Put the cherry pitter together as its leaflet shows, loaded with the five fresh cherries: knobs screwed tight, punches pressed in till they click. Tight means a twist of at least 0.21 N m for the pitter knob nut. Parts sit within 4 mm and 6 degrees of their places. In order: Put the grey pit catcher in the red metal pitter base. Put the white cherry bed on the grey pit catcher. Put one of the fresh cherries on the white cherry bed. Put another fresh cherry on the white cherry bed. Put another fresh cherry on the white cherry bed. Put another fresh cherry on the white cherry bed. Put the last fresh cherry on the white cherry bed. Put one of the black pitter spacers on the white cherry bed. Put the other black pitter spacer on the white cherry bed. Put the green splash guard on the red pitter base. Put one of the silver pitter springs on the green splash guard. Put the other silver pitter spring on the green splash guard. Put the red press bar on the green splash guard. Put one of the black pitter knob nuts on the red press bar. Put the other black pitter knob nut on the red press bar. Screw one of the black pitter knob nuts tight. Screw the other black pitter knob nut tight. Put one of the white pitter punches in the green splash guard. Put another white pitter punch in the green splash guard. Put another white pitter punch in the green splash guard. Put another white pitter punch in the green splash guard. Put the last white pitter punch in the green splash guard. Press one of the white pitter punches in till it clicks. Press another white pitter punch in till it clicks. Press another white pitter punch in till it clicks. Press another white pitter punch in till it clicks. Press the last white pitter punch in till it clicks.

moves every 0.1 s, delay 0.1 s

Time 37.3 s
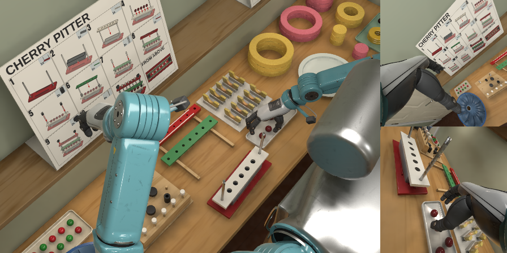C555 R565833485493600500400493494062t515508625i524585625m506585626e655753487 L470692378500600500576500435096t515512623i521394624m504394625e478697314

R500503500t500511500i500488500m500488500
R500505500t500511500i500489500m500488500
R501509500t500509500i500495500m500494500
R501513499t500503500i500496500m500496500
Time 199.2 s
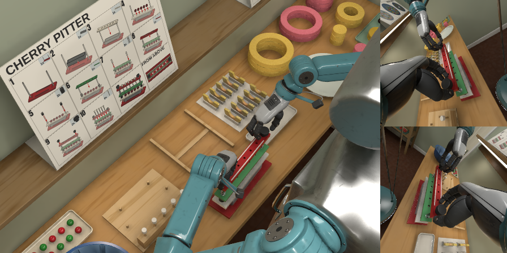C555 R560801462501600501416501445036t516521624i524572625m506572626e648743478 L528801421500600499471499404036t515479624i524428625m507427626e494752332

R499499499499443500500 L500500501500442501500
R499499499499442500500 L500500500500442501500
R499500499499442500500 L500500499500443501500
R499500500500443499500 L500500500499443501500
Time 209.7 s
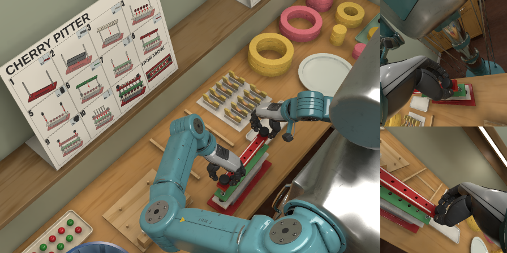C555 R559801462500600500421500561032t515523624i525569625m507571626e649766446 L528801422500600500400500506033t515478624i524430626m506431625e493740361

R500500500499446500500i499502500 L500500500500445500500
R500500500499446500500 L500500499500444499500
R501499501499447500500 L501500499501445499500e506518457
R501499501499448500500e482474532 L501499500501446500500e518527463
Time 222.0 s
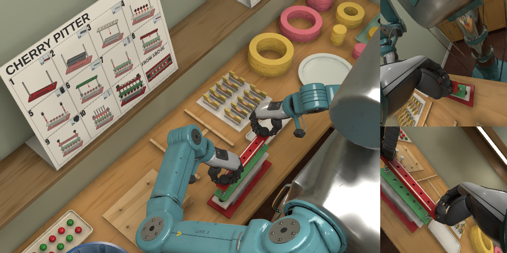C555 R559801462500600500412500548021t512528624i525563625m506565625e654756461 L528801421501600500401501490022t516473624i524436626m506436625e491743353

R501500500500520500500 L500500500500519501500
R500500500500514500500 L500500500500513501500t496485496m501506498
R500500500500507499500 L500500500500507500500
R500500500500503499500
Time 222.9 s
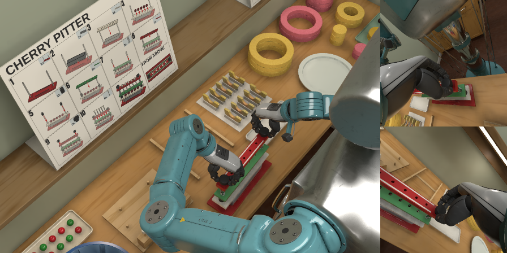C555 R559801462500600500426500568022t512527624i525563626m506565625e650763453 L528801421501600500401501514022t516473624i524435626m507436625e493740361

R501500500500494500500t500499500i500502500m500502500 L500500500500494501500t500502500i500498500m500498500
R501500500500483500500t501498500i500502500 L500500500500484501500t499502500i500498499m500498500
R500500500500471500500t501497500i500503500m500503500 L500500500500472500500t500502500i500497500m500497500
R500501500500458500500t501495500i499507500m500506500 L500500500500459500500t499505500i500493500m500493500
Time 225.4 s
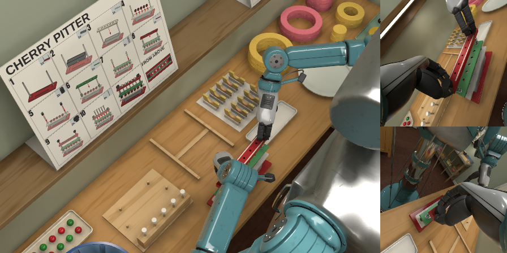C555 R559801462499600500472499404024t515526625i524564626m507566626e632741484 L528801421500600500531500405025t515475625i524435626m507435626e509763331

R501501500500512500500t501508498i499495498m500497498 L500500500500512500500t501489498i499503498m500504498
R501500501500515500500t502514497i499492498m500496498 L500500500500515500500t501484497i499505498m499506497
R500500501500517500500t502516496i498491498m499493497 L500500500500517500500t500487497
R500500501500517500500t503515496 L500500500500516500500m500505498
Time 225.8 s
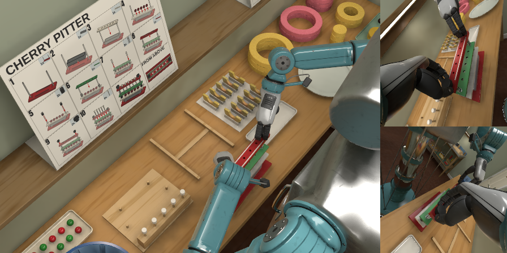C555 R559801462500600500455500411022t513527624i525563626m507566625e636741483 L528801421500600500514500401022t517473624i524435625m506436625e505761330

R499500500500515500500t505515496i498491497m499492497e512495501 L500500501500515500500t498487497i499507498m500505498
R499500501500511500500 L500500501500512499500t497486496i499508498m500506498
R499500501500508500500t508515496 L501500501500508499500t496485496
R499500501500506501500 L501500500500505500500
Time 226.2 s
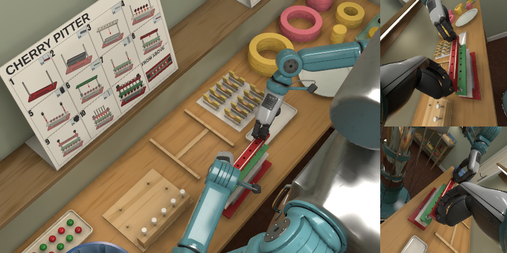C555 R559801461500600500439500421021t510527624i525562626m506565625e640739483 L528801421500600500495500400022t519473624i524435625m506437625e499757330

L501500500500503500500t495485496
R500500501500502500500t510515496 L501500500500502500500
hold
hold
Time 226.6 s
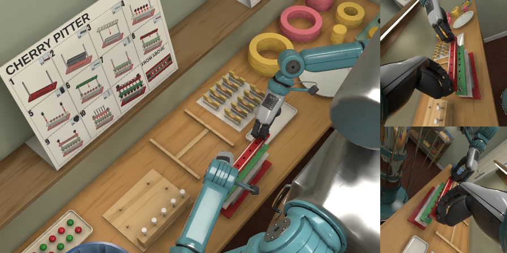C555 R559801462500600499436500423021t511528624i525562626m506565625e642739483 L528801421500600500491500400021t518472624i524435626m505437625e498756330

R499500501500510500500 L501500501500510500500t494485496
R499500501500519500500t511515496 L501500501500519500500
R500500501500522500500 L500500501500522500500
R500500500500519500500 L500500500500519499500
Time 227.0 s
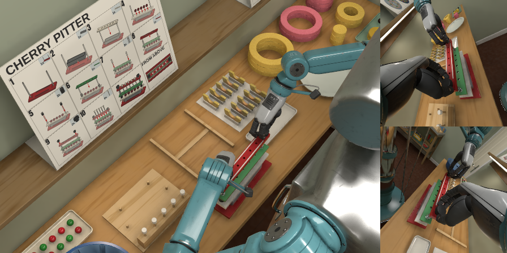C555 R559801462500600499424500435021t511528624i525562625m506565625e644739483 L528801421500600500475500403021t518473624i524435625m505437625e496753331

R499500501501513501500 L500500500500513499500t493485496m501505498
R499500502501508501500 L501500500500507500500
hold
R499500503500502500500 L501500501500502500500
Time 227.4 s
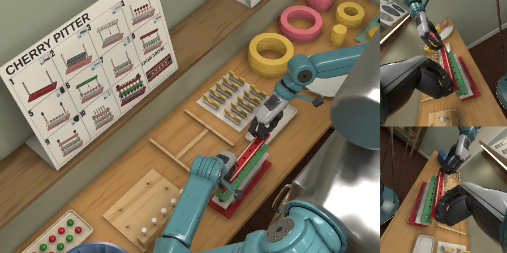C555 R559801461500600500415500448021t515528624i525561625m506566625e648738482 L528801421500600500460500408021t517472625i524435626m506436626e492750333

hold
hold
L500500500500510500500
L501500500500519500500
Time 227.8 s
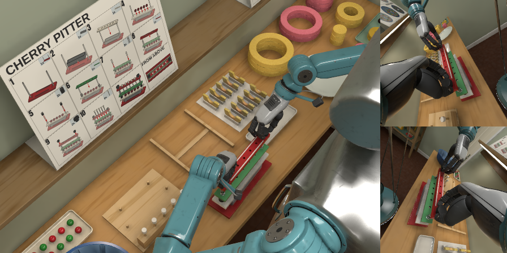C555 R559801461500600499414500448021t515528624i525561625m506566625e648738482 L528801421500600500458500409022t517472625i524435626m506436626e492750333

L501500501500522500500
Rt507515496m500490497 L501500501500519500500
L501500500500513500500
L501500500500508500500
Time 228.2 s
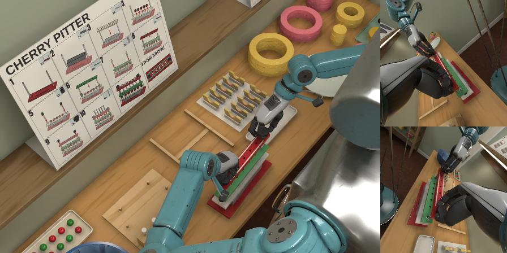C555 R559801461500600499414500448021t515528624i525561625m506566625e648738482 L528801421500600500435500424021t517472625i524435626m506436625e489745337

hold
hold
hold
L500501500499510500500
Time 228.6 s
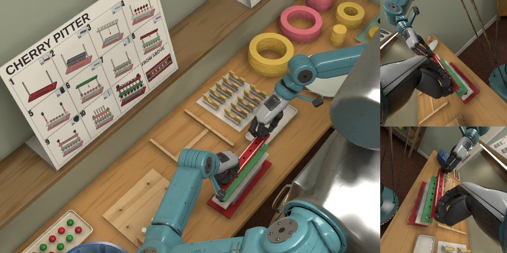C555 R559801461500600499414500448021t515528624i525561625m507566626e648738482 L528801421500600501432500427022t516472625i524435626m506436626e489745338

L500501501499520500500
L500501501500522500500
L500500501500519500500
L500500500500513500500
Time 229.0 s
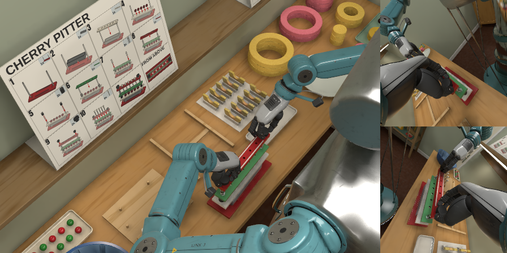C555 R559801461500600499414499448021t516528624i525561625m507566626e648738482 L528801421500600500417500445021t518472625i524436625m506436625e488743342

L500501501500508500500
hold
hold
Rt502513497m499489496
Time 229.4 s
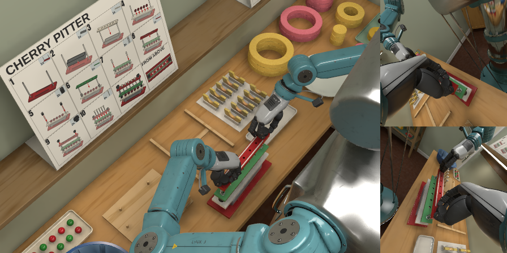C555 R559801461500600500414499449019t519529624i525561625m506566626e648738482 L528801421500600500412500453021t519472625i524437625m506436625e488743345

hold
Lt491486495i499504499
Rt501507498i499497499m500495498 Lt495493498i500502499m500503499
Rt501500500i501500500m501500500 L500501501500500500500t501500500i500501500m500501500
Rt500499500i500501500m500501500 L500501501500498500500t500501500i500499500m500499500
Rt500498500i500502500m500501500 L499501501500496500500t499501500i500498500m500498500
R499500502500499500500t500498500i499502500m500502500 L499501501500490500500t498502500i500497500m500497500e498498494
R499501502500498500500t500497500i499502500m500503500 L499500501500480500500t499502500i500497500m500497500
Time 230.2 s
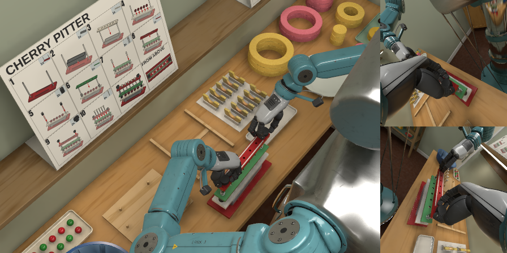C555 R559801461500600500414499449023t519527624i526563626m506568626e648738482 L528801421500600500413500451024t520474625i524436625m506434626e488743344

R500501501500497500500t498493500i500509500m500505500 L499500500500469500500t497506500i500493500m500494500
R500500500500496500500t497493499i499510499 L500501500500460500500t497505500
R500500499500496500500t497496500i498509499m500502499 L500500500500462500500t497503500
R500500499500497500500t498500500i499502500 L500499500500471499500
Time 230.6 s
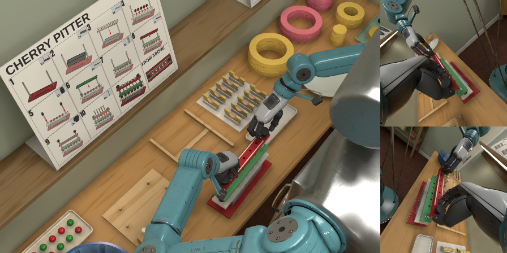C555 R559801462499600500416499445035t518521624i525571625m506572626e648738482 L528801421500600500440499420035t517479625i524429625m506429626e488745337

L500499500501482500500t499499499
Rt499501500 L500500500500491500500
Ri500498500 L500501500500497500500
Ri500499500
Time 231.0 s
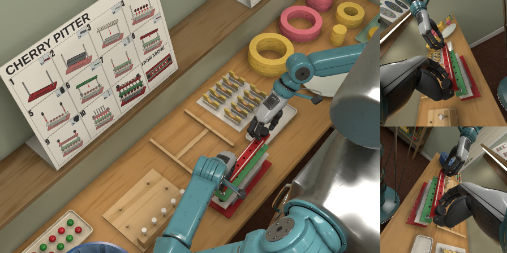C555 R559801462499600500418499443037t516521624i524573625m506573625e647738482 L528801421500600500466500406036t516479624i524428625m506428626e492749332

hold
hold
Rt500504500i500495500m500496500 Lt499496500i500504500m501506499
L500499500
Rt500504500i500495500m500496500 Li500504500
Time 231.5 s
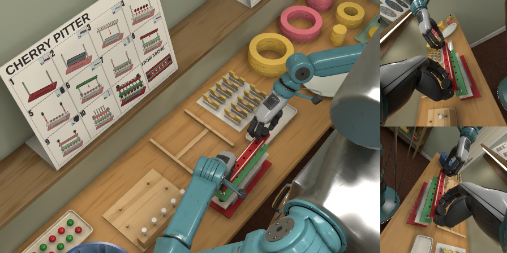C555 R559801462499600500418499443033t516523624i524570625m506571625e647738482 L528801421500600500467500406032t515477624i524429625m506430625e492749332

Rt500504500i500495500m500496500 Lt500497500i500504500m500505500
Ri500495500m500496500 Lt500497500i500504500
Rt499504500i500495500m500496500 Li500504500m500504500
Rt499499500i500499500m500498500 Lt500502500i500505500m500499500
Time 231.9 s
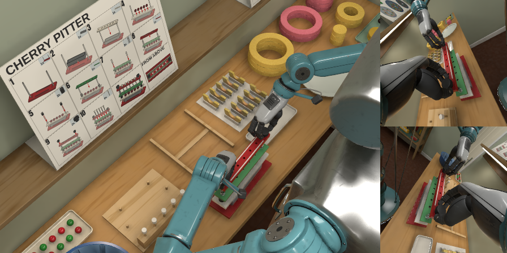C555 R559801462499600499418499443025t516526624i524565626m506566625e647738482 L528801421500600500467500406025t515474624i524434625m507435625e492749332

Rt500510497i499495498m500496498 Lt500496499i499502499m499503499
Rt502521493i498490496m499492496 Lt501484496i498506498m499508497
Rt503529490i498485495m499488495 Lt502479494i498509497m499510496
Rt503527490 Lt502481495
Lm500509497
Ri497486495m500488495 Li499510497
hold
L501500500
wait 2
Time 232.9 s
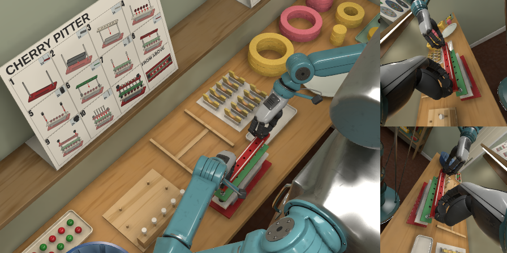C555 R559801462500600499418499443021t516529624i524564625m506565624e647738482 L528801421500600500467500406021t515473624i524436625m506436625e492749332

hold
R500500500500503500500 L501500500500503500500t502480494m500510496
R500499500500506500500 L500500500500506500500t502477493i498511497m499511496
R500499500500510500500 L500500500500510500500t502474491i498512496m499512495
R499500500500514500500 L501500500500513500500t502473491i498513496
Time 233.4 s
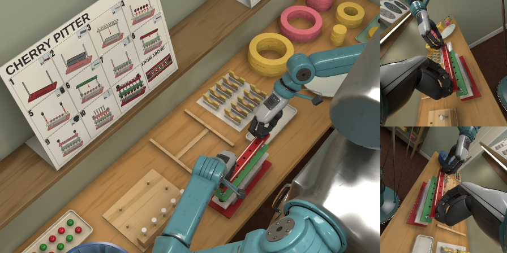C555 R559801462500600499415499447021t515529624i524564625m506565625e648738482 L528801422500600500463500407021t515473624i524436625m506437625e491748333

R499500501500516500500 L501500500500514500500t501473490
R499499501500516500500 L501500500500515500500
R499499501501516500500 L501500500500515500500
R499499502501515500500t509526491i497488496 L501500500500514499500t498474490
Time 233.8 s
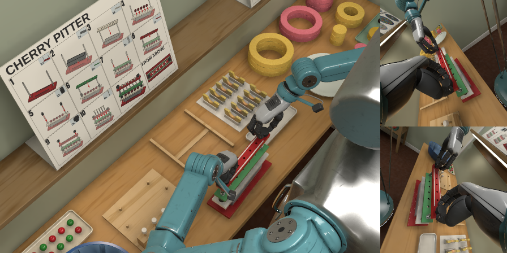C555 R559801461500600499406500465020t511529623i524562625m507566625e651738480 L528801421500600500446500416020t518472624i524436625m505437625e489745335

R499499503500513500500 L501500500499512499500
R499499503500510500500t512527490 L502500500499509500500t494475491i497514495
R500499503501507500500 L502500500500506500500
Rt514527491m499486495 L502500499500504500500
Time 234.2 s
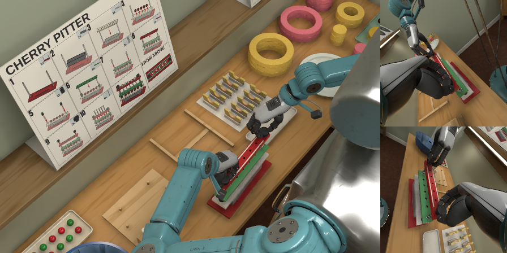C555 R559801461500600499402500482020t508529623i524562625m507566625e653740478 L528801422500600500433500426020t521472624i524435625m505439625e487743338

R500500503501503500500 Lt492474490
Rt516527490 L502500499499502500500
Lt491475490i499515495m501510495
hold
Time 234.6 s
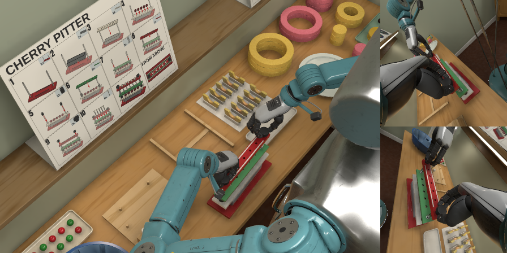C555 R559801461500600500401500485020t509529623i524562625m507566625e653741478 L528801422500600500431500428020t520472624i523435625m505439625e487743339

Rt516527490i497487496m499486494 Lt490475490
R500500502 L502500499
Rt517527489i497487495 Lt489474490
R500500502500502500500 L502500499500502500500
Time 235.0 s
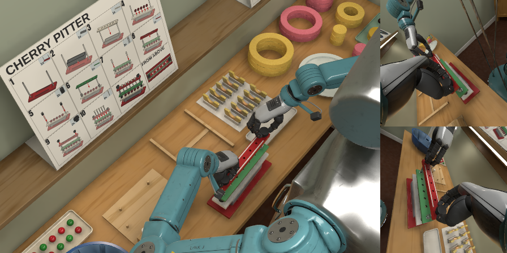C555 R559801461500600500401500485020t510529623i524562625m507566625e653741478 L528801422500600500431500428020t519472624i524435625m505438625e487743339

R500500502500504500500 L502500500500504500500
R500500502500506500500t517528489 L501500500500506500500t490474490i498514495
R500500501500506500500 L501500500500506500500
R500500501500505500500 L501500500500505500500
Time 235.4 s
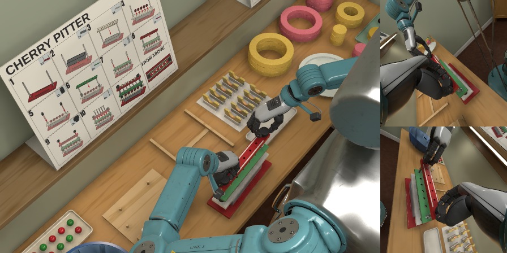C555 R559801462500600499401500489021t512529624i525563625m507565625e653741477 L528801422500600500428500430020t517472624i524435625m505438625e487742340

R500500501501504500500 L501500500500504500500
R500500501501503500500 L501500500500503500500
Lt490474490i499513496
R500500501500502500500t516528489i496485494
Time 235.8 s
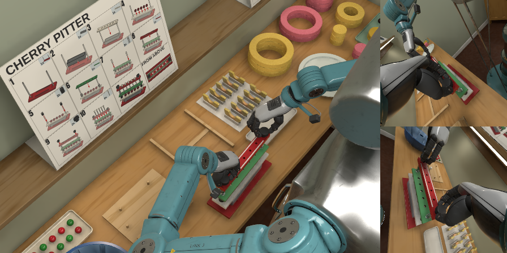C555 R559801462499600500400499493021t513529624i525563625m507565625e654742476 L528801422500600500425500434020t517472624i524436625m505438625e487742341

hold
hold
Rt512521493i498488496m499490496 Lt496481494i498509498m500508497
Rt504507498i499496499m500497499 Lt498493498i499503499m500503499
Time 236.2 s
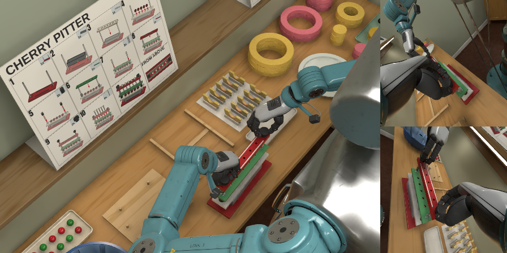C555 R559801462499600500400499494021t514528624i524564625m507565625e654742476 L528801422500600500425500434020t514472624i525436625m505438625e487742341

Rt499500500i500501500m500501500 Lt500501500i500499500m500499500
R500500500t500499500m500502500 Lt500501500i500499500
Rt500499500i500502500m500502500 Lt499501500i500498500m500498500
Rt501498500i500502500m500503500 Lt499501500i500497500m500497500
Rt501494500i500506500m500505500 Lt500504500i500494500m500493500
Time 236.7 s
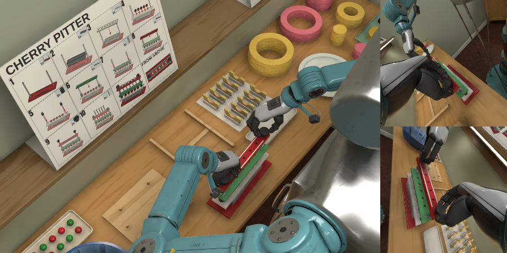C555 R559801462499600500400499494025t513526624i525566625m506567625e654742476 L528801422500600500424500434025t515475624i525434625m505436625e487742341

Rt502494500i499507500m500506500 Lt500506500i500494500m501491500
Rt501496500i499505500m500503500 Lt500504500m501493500
Li499498500m501497500
Rt501500500 Lt500499500
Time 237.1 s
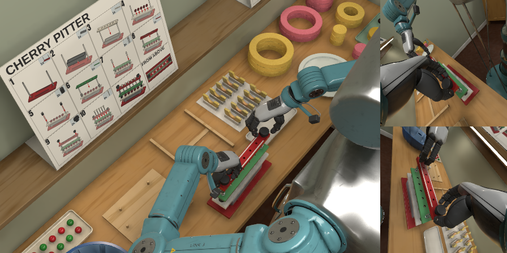C555 R559801462499600500400499495037t514521624i524572625m507573625e654742476 L528801422500600500424500435037t515480624i525428625m506428625e487742341

hold
Rm500501500
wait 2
R500490500 L500490500
R501480501 L499481500500498500500
R508478507500501500500 L496479500500493500500
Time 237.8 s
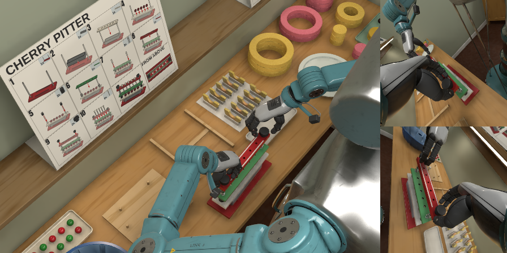C555 R559800462499600500400499495037t515521624i524573625m507573625e654742477 L528800422500600500424500435036t515479624i524428625m506427625e487742341

R515483515500502501500 L493484500500487499500
R526491525500503502500 L490489501501483499500
R534498532499504503500 L486493501501481499500
R536504534499505503500 L483496502501480500500
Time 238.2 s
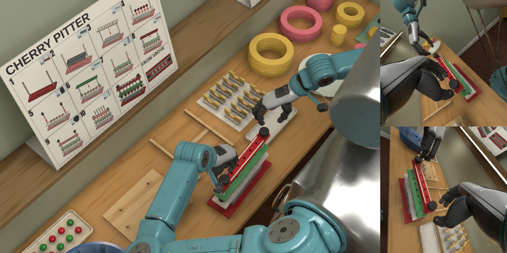C555 R565793468498600500400498497037t515521624i524573625m507573625e661732480 L525793422501600501436501423036t515479624i524428625m506427625e485740337

R534508532500505503500 L482499501501481500500
R527508524500503502500 L481503501501481500500
R518505516500502502500 L482506501501481499500
R509503508 L483509501501481499500
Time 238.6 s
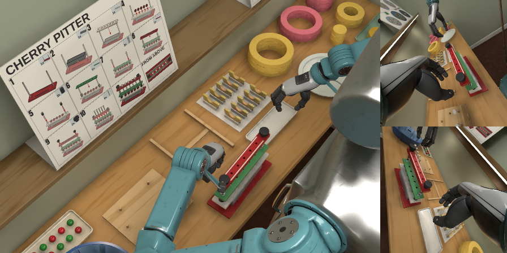C555 R579795480494600500400494503037t515521624i524573625m507573625e670715481 L518792422501600502460502408036t515479624i524428625m506427625e485741331

L484511501501481500500
R500500500 L484513501501481501500
L485515501501481501500
L487516501501481500500
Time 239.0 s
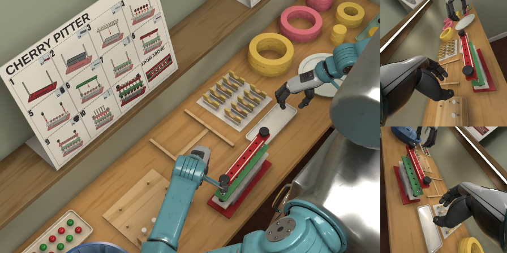C555 R581796482493600500400493505037t515521624i524573625m507573625e671713481 L511796423501600503487504401036t515479624i524428625m506427625e488745328

L488517501501481500500
L488519501501481501500
L489520501501481501500e514516499
L489521500501481501500
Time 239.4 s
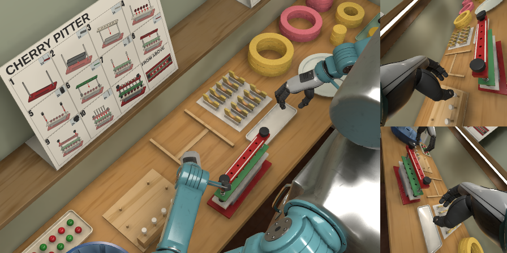C555 R581795482493600500400493505037t515521624i524573625m507573625e671713481 L505804423500600505515505401036t515479624i524428625m506427625e494751326

L489521500501481501500
L490521500501481501500
L492520501501483500500
L494516501501487500500
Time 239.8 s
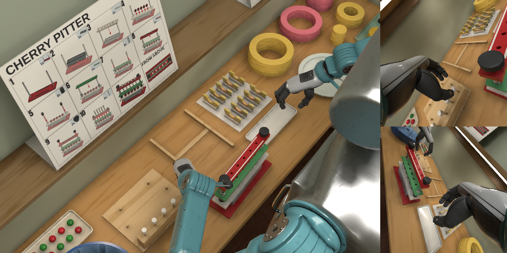C555 R581795482493600500400493505037t515521624i524573625m507573625e671713481 L501813424498600506542506409036t515479624i524428625m506427625e501758326

L495510500500492501500
L498505500500496501500
L499502500
hold
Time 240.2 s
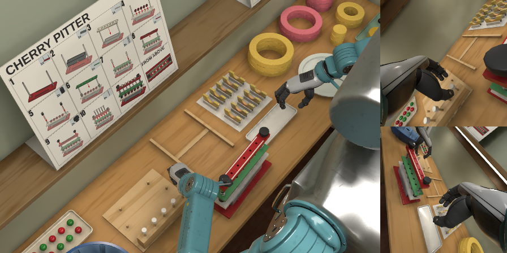C555 R581795482493600500400493505037t515521624i524573625m507573625e671713481 L499817424496600506553507416036t515479624i524428625m506427625e506762328

hold
hold
L500501500t500495500i500504500m500504500
L500503500
L500508500t500495500i500505500m500504500
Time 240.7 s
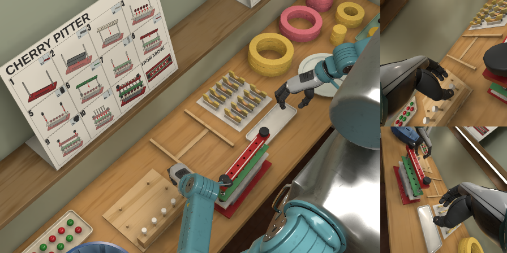C555 R581795482493600500400493505037t515521624i524573625m507573625e671713481 L499818424496600506554507416033t515477624i524429625m506429625e506762328

L501512500t500499500i500501500m500500501
L501513500t501493498i500503499m500503499
L500511500t500499500i500502500m500502500
L500506499t500494499i500503500m500503499
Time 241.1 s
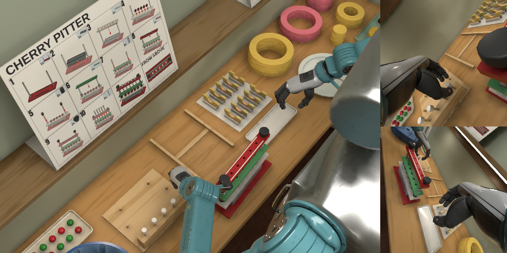C555 R581795482493600500400493505037t515521624i524573625m507573625e671713481 L499822424496600506554507416024t515472624i524433625m506432625e507763328

Lt501488497i499506499m500506498
L500500500t500502500i500499500m500501500
Lt500505501m500499501
Li501497501
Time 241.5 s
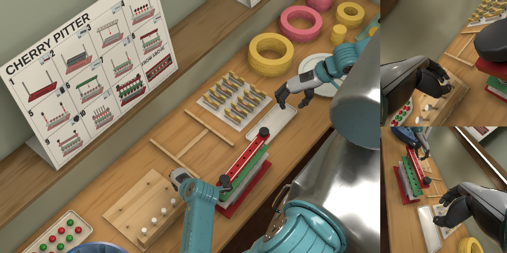C555 R581795482493600500400493505037t515521624i524573625m507573625e671713481 L499824424496600506554507416016t516467623i523436625m506436624e508763328

Lt500499502i500503501m500503501
Lt500497500
Lt500495500i500505500m500505500
Lt500494500i500506500m500506500
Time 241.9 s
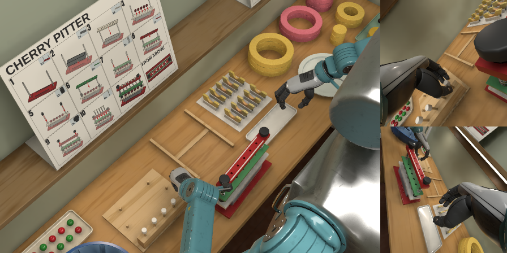C555 R581795482493600500400493505037t515521624i524573625m507573625e671713481 L499824424496600506554507416017t516469624i524437626m506437626e508763328

Lt500496500i500506500m500505500
Lt500496500i500506500m500505500
Lt499500500i500505500m500506500
Lt500494498i499503498m500503498
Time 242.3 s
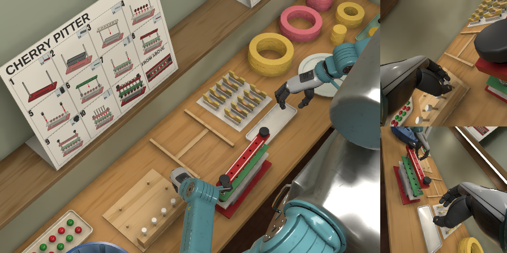C555 R581795482493600500400493505037t515521624i524573625m507573625e671713481 L499823424496600506554507416009t515466625i524443626m506442626e508763328

Lt501487496i499505498m500504497
Lt502484494i499505497m499504496
L500494500t501485495
L500483500i498507498m499506498
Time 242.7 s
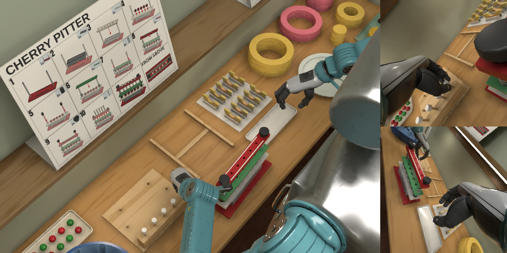C555 R581795482493600500400493505037t515521624i524573625m507573625e671713481 L499823424496600506554507416006t516464624i524443625m506443625e508763328

L499474500m500507498
L499469500i498508497m500507497e489492499
L505469503e491493503
L515470508t502486496e497498510
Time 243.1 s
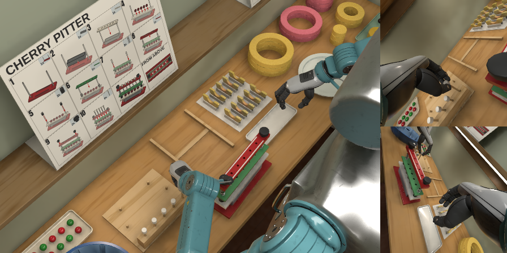C555 R581795482493600500400493505037t515521624i524573625m507573625e671713481 L499812424496600506554507416005t515464624i524444626m506443625e505761327

L526470515t502485495m500507497e504503519
L534469520e509505527
L539468523500499500500e512505534
L542469524
